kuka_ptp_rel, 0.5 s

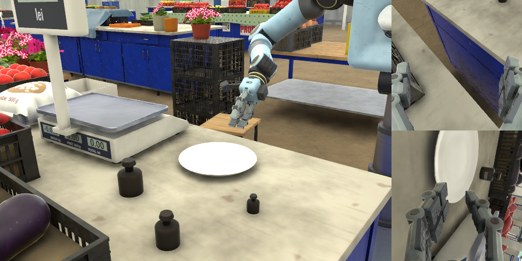R joints -33 57 134 2 -34 -41, 409 -330 928, 86 15 -50, 49 10 87, 24. L joints 21 29 111 54 -68 150, 591 257 1059, 74 -48 -47, -61 -76 -20, 104. Torso joints 466. Camera 1208 232 1262, -70 -62 -35, -66 75 -3

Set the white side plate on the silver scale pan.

R: PTP_REL {A1 3.15, A2 -9.07, A3 -3.83, A4 8.17, A5 1.37, A6 -15.55}
